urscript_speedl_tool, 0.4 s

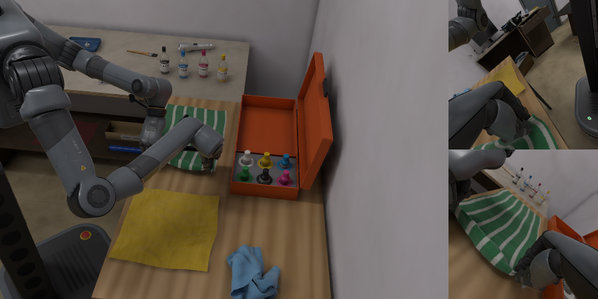R -16 985 1006, 0 100 1, 12 -1 99, 0, tips 16 37 124, 24 49 124, 6 47 125, -14 43 56. L -207 986 1043, 0 100 0, 12 0 99, 0, tips 16 -36 124, 24 -51 125, 6 -49 125, -14 -43 56. Base. Camera 1027, 3 67 74, 100 -4 0

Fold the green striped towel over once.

speedl(in_tool([-0.001, 0.004, -0.010, 0.00, 0.00, 0.00]), a=5) # right
rq_move(255) # right
set_thumb([0.000, 0.000, 0.000]) # right
set_index([0.000, 0.000, 0.000]) # right
set_middle([0.000, 0.000, 0.000]) # right
set_ring([0.000, 0.000, 0.000]) # right
speedl(in_tool([-0.001, 0.002, -0.010, 0.00, 0.00, 0.00]), a=5) # left
rq_move(255) # left
set_thumb([0.000, 0.000, 0.000]) # left
set_index([0.000, 0.000, 0.000]) # left
set_middle([0.000, 0.000, 0.000]) # left
set_ring([0.000, 0.000, 0.000]) # left
set_base([0.000, 0.000, 0.000])
